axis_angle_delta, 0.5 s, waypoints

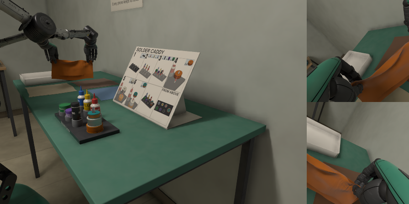R 635 -41 163, 8 21 -97, 62 75 22, 0, tips 16 46 121, 16 60 126, 4 56 125, -12 52 122, -27 54 110. L 496 86 163, 19 8 -98, -76 -62 -20, 0, tips 15 -44 121, 19 -57 125, 4 -57 125, -13 -51 121, -28 -54 109. Base. Camera -253 -1159 334, 78 55 -30, 57 -82 0

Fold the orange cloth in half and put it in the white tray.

right position: 0.0 0.1 0.0; thumb: 0.3 2.3 -1.3; index: 0.3 -2.2 -0.9; middle: 0.1 -0.7 -0.4; ring: 0.0 0.1 0.0; little: 0.0 0.0 0.0
left position: 0.0 0.1 0.0; thumb: 0.5 -2.5 -1.4; index: 0.1 1.8 -0.8; middle: 0.1 0.8 -0.4; ring: 0.0 0.0 0.0; little: 0.0 0.0 0.0
base: 1.6 1.7 2.7
